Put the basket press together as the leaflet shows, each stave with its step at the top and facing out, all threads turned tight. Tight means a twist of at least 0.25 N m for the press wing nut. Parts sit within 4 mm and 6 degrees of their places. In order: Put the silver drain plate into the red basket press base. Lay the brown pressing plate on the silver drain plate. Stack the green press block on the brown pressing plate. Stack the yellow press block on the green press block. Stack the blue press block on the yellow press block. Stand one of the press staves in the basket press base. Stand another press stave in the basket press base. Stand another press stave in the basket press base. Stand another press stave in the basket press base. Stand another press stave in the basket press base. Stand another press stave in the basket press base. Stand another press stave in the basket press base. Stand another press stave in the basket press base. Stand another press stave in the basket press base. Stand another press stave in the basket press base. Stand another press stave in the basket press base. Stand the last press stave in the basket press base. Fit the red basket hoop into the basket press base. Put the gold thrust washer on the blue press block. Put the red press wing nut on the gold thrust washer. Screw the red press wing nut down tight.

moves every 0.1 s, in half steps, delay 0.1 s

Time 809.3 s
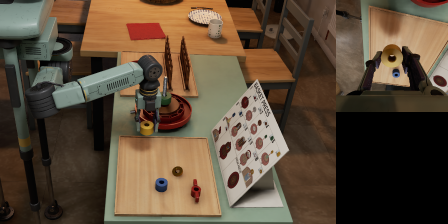C536 R502751583500600500597500523049e424705545

R524436604
R526442606e576464536
R528452611
R527462615
R527474619
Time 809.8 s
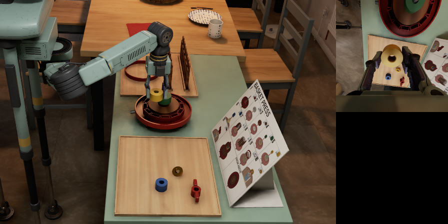C536 R509736613500600500597500522049e445694557

R527484619e583482559
R526494608e586508554
R522498592e578520549
R514500560e550512535
R509500538
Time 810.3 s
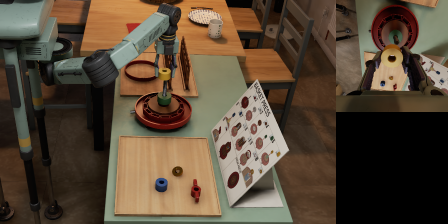C536 R516733641499600500597501523049e465694571

R504500517
hold
hold
hold
R502510498
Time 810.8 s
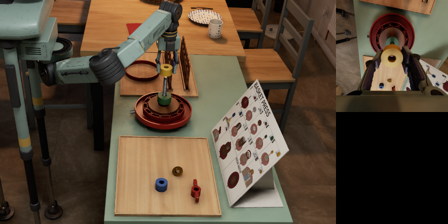C536 R516733644500600500597500522049e466693572

R502520498
R500524498
R500524500
R500528500
R500534500
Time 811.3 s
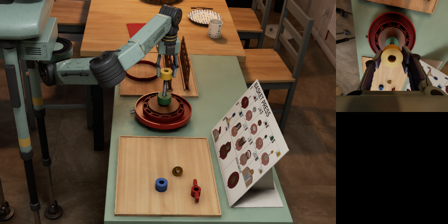C536 R517738644500600500597500523049e467696571

R500550500
R500564500
R500568500
R500560500
R500542500
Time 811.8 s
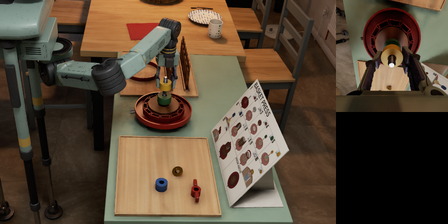C536 R517754644500600500597500522049e468703568

R500524500
R500512500
R500504500500500500528
hold
hold
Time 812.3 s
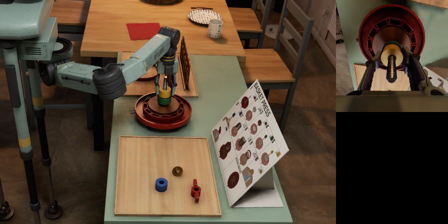C536 R517759644500600500597500523050e468705568

hold
hold
hold
hold
hold
